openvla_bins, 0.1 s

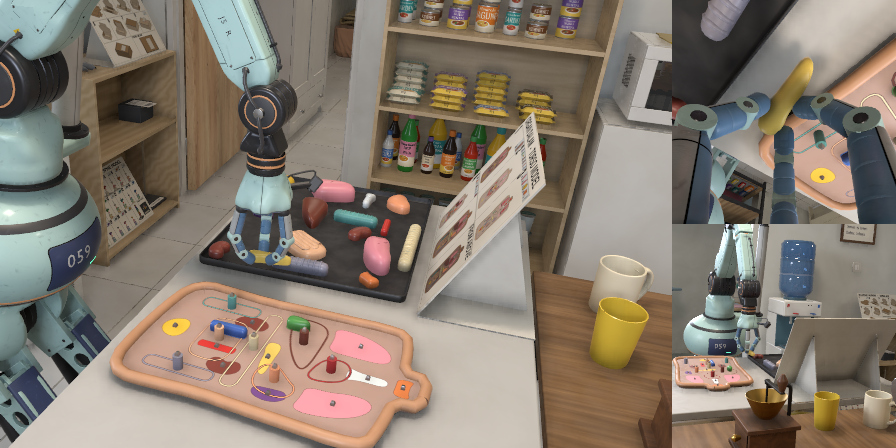R -122 49 1057, -9 89 44, -2 44 -90, 23, tips 0 -21 147, 14 9 146, -17 10 146. Base. Camera 582, 8 -90 -43

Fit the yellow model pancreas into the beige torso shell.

130 134 116 125 157 142 14 128 128 128 128 128 128 128 128 128 128 128 128
